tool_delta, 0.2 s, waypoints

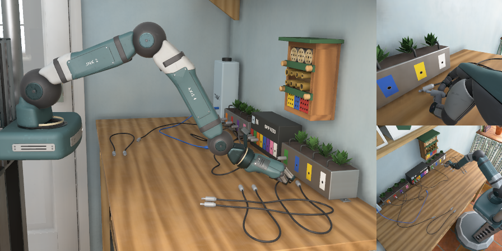R 297 461 1285, 54 67 50, 70 -3 -71, 1, tips 18 36 106, 18 59 107, 6 45 64. Base. Camera 479, 0 22 97, 100 -2 0

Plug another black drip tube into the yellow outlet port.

R558430503515508524499t500504498i501495498m500500499 B500500500
